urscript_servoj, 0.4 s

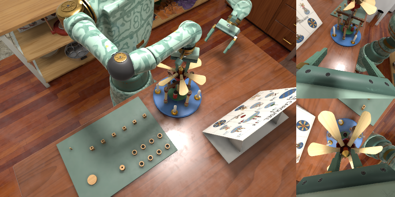R joints 96 14 -95 97 -124 107 -72, 431 -21 1010, -1 -6 -100, -87 -50 4, 32. L joints 49 59 -53 87 -86 86 70, 454 255 945, -6 -77 -63, -100 9 0, 110. Torso joints 362. Base. Camera 716 -517 1765, -35 33 -88, 75 66 -5
servoj([1.6790, 0.2472, -1.6540, 1.6849, -2.1684, 1.8749, -1.2541]) # right
rq_move(181) # right
servoj([0.8495, 1.0255, -0.9301, 1.5165, -1.5058, 1.5045, 1.2263]) # left
rq_move(0) # left
set_torso([0.362])
set_base([0.000, 0.000, 0.0000])

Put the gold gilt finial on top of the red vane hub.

servoj([1.7006, 0.2473, -1.6464, 1.6849, -2.1533, 1.8894, -1.2627]) # right
